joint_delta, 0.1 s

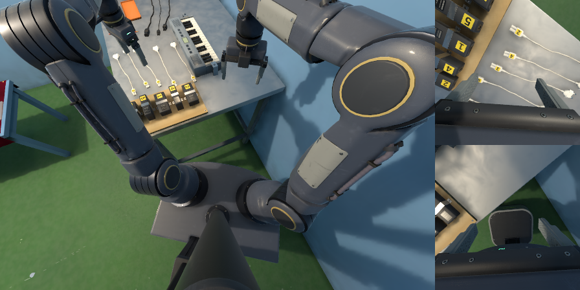R joints -48 34 -19 76 -7 82 33, 445 7 176, 0 0 -100, 0 -100 0, 110. L joints 4 28 -24 62 -7 84 127, 504 443 153, 0 0 -100, 48 88 0, 103. Torso joints 383. Camera 28 12 571, 35 7 -93, 19 -98 0

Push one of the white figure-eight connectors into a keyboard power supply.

L534500541524482469278467
